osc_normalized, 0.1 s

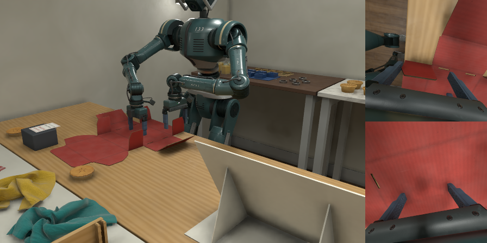R 476 -16 15, 1 0 -100, 0 100 0, 100. L 365 142 62, 0 1 -100, 100 0 0, 110. Base. Camera 1384 1257 586, -65 -68 -32, -72 69 -1

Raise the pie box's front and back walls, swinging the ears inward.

[0.000, 0.000, 0.000, 0.000, 0.000, 0.000, -0.82, 0.033, -0.002, 0.034, 0.000, 0.000, 0.000, -1.00, 0.000, 0.000, 0.000]
